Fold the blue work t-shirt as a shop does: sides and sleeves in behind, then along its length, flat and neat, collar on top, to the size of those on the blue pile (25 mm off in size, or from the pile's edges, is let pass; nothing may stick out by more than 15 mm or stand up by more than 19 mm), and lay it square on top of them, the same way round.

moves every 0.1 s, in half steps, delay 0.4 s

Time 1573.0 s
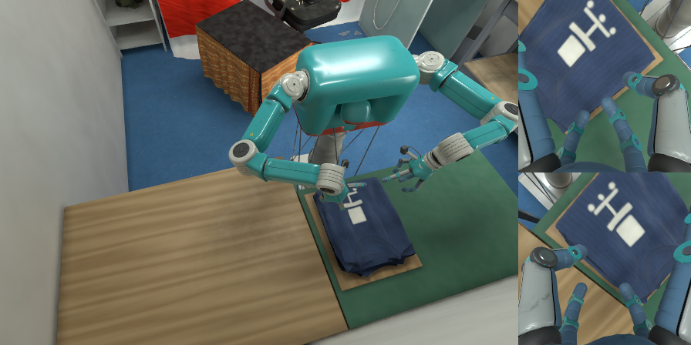C560 R567725357534592519527510404055t500466623i596500609m500534623r462500629e490701380 L625725371461592499474490596055t500535623i596500609m500466623r496500621e706689410

R507514495498500500500r514500495 L502514500500500498500
R511520492496500501500 L504520497498500498500
R516526487496500501500r505500498 L503526495496500499500
R518532485496500501500 L505532495495500497500
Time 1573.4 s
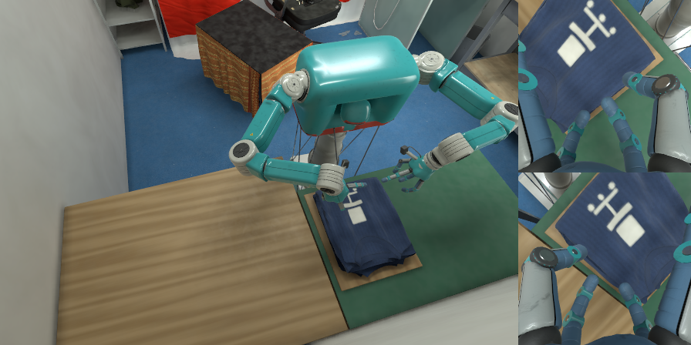C560 R568725356534592519527510404054t500466623i596500609m500534623r483500626e490701380 L626726371461592499474490596055t500535623i596500609m500466623r496500621e706689410

R518534485496500501500 L505532493
R518534485496500501500 L505532493498500498500
R520534485494500501500 L505534495496500499500
R520534485 L505534495495500497500
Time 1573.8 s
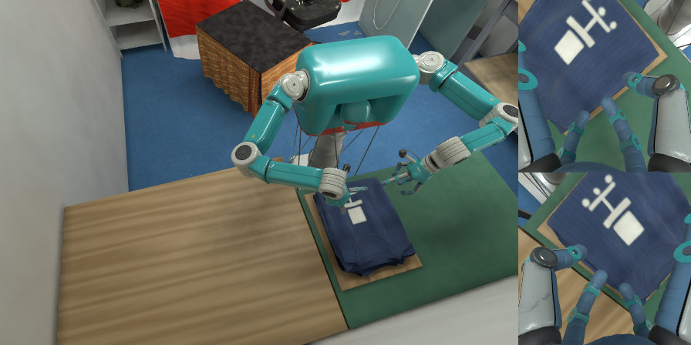C560 R570730354534592517527508404055t500466623i596500609m500534623r495500621e492703379 L626730370462593498474491596055t500535623i596500609m500466623r496500621e706692410

R518534485496500501500 L505534495495500497500
R518534485494500501500 L505534493
R520534485494500501500 L505532493496500499500
R518532485496500501500 L505532495
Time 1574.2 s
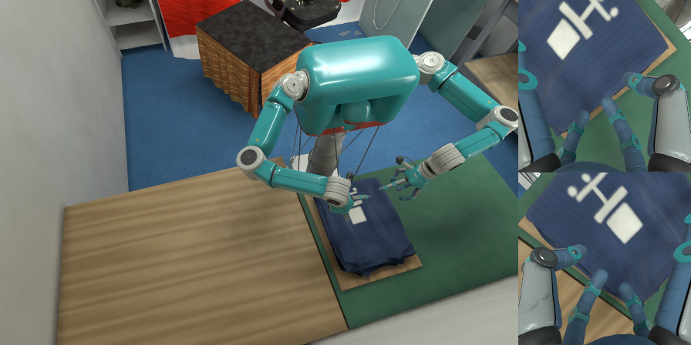C560 R574738350533593514527505404055t500466623i596500609m500534623r496500621e496707378 L628739368464593496474494596055t500535623i596500609m500466623r496500621e706696411

R516528487496500501500 L503528495496500499500
R513522490496502501500 L501522496
R509514495 L502514500498500498500
R506508497498500498500 L502508500
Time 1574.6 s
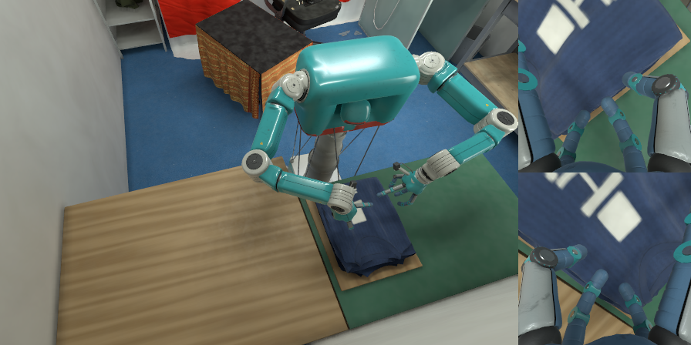C560 R579747346533594511527503404055t500466623i596500609m500534623r496500621e500711377 L629747366466594493474497596055t500535623i596500609m500466623r496500621e706699411

hold
hold
hold
hold
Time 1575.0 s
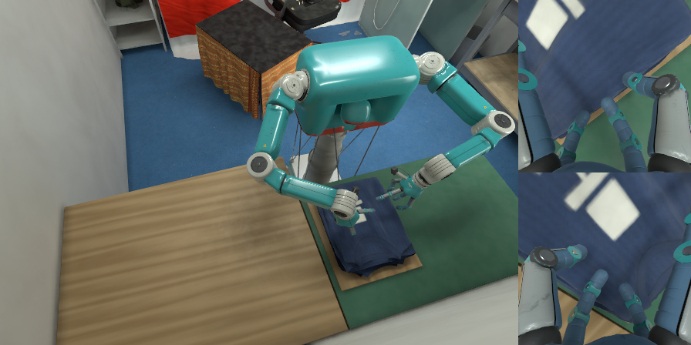C560 R582752344532594509526501403055t500466623i596500609m500534623r496500621e503713377 L630752365467594491474500596055t500535623i596500609m500466623r496500621e706702411

R498502500 L498502502
R500506500 L496506503
R500510500 L497512505
R500514500 L497514505
R502512500 L497512505
R502508500 L496510503
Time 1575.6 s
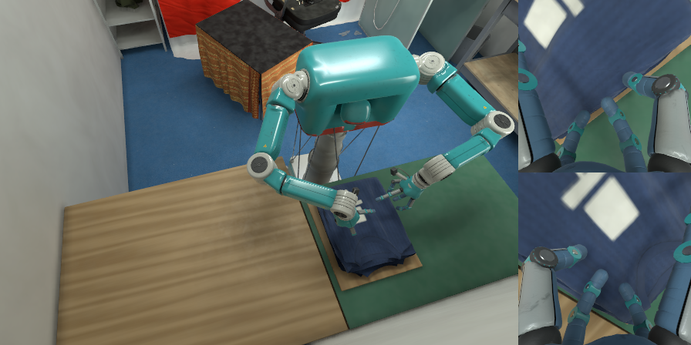C560 R582754343533594509526500403055t500466623i596500609m500534623r496500621e504714377 L630754365467594491474500596055t500535623i596500609m500466623r496500621e706703411

hold
hold
hold
hold
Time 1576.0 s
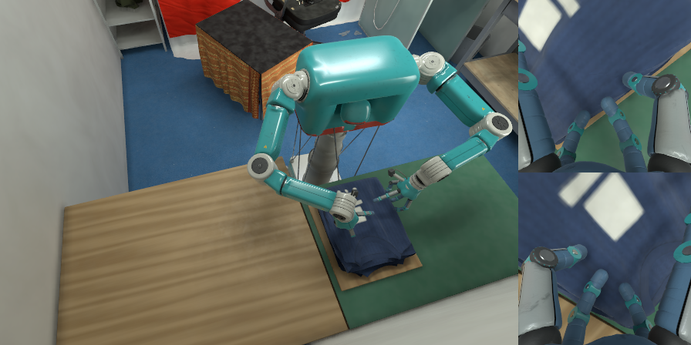C560 R582757343533594509526500403055t500466623i596500609m500534623r496500621e504715377 L629756365467594491474500596055t500535623i596500609m500466623r496500621e706705412

R498498500
R498502500 L500502502
R500506502 L500506502
R501508504 L498508502
R500510502500498500500 L498508502e500498500
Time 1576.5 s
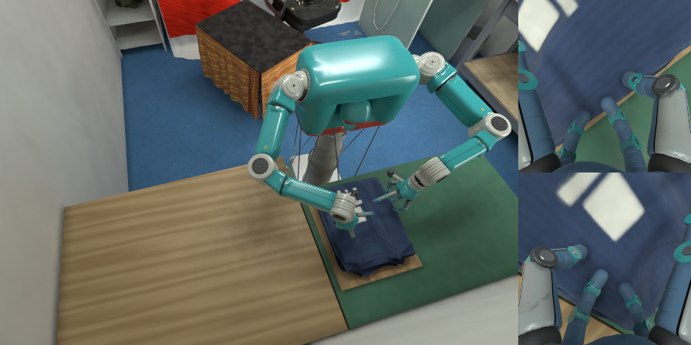C560 R582757343533594509526500403055t500466623i596500609m500534623r496500621e504715377 L629757365467594491473500596055t500535623i596500609m500466623r496500621e705705411

R500510502 L498508502
R500508502 L500508502
R498508500 L500510502
R498508500 L500508502
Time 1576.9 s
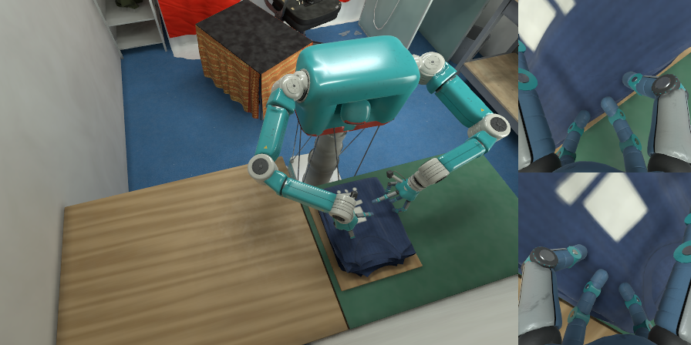C560 R582760343533594509527500404055t500466623i596500609m500534623r496500621e504716377 L629760366467594491474500596055t500535623i596500609m500466623r496500621e705706412

R500508502 L500508502
R500508502 L498508502
R500508502 L498508502
R500508502 L500508500
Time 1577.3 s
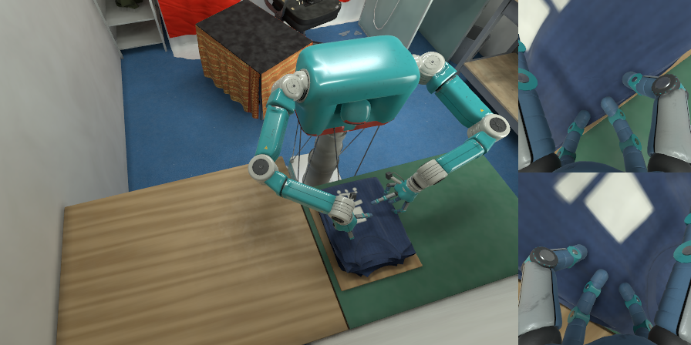C560 R582762343533594509527500404055t500466623i596500609m500534623r496500621e504717378 L629762365467594491473500596055t500535623i596500609m500466623r496500621e705706412

R500508502 L500508500
R498510502 L500510502
R498510502 L500510502
R500512502 L500510502
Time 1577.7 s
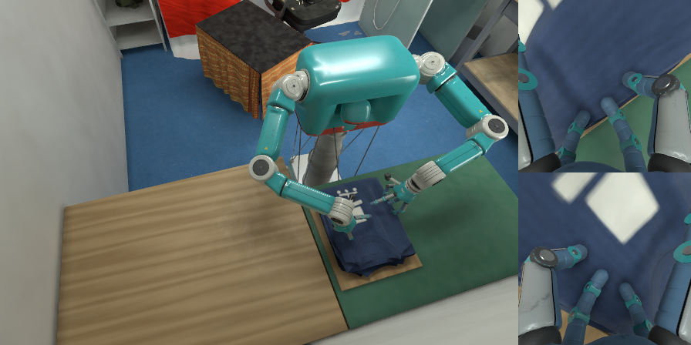C560 R582764343533594509527500404054t500466623i596500609m500534623r496500621e505719378 L629764366467594491473500596055t500535623i596500609m500466623r497500621e705708412

L500510502500500500500
R500498500 L500498500
hold
hold
